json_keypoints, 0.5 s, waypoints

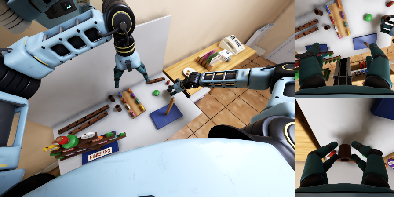R 483 -296 57, 41 20 -89, -43 90 0, 31, tips 19 -24 131, 19 24 131, -19 25 131, -19 -25 132. L 411 -19 333, 0 0 -100, 0 -100 0, 112, tips 19 66 131, 19 -66 131, -19 -66 131, -19 66 131. Base. Head -14 60. Camera 119 -18 661, 48 -12 -87, -24 -97 0
{"right": {"points": [434.0, -319.4, 164.2, 493.8, -318.7, 57.1, 471.6, -272.5, 57.2], "thumb": [18.6, -23.7, 130.6], "index": [18.6, 23.8, 131.2], "middle": [-18.6, 25.2, 131.5], "ring": [-18.6, -25.4, 131.5]}, "left": {"points": [411.3, -19.0, 452.9, 411.2, -84.6, 332.7, 411.2, 47.1, 333.0], "thumb": [18.6, 66.1, 131.0], "index": [18.6, -66.1, 131.0], "middle": [-18.6, -66.1, 131.0], "ring": [-18.6, 66.1, 131.0]}, "base": [0.0, 0.0, 0.000], "head": [-0.243, 1.049]}

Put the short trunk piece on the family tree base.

{"right": {"points": [415.8, -318.6, 223.1, 474.5, -304.2, 116.3, 442.0, -264.1, 116.3], "thumb": [18.6, -23.9, 130.6], "index": [18.6, 24.1, 130.8], "middle": [-18.6, 20.2, 130.5], "ring": [-18.6, -20.4, 130.5]}, "left": {"points": [411.7, -19.1, 452.7, 411.7, -84.8, 332.6, 411.7, 46.9, 332.8]}, "base": [0.6, 0.0, -0.001], "head": [-0.245, 1.039]}
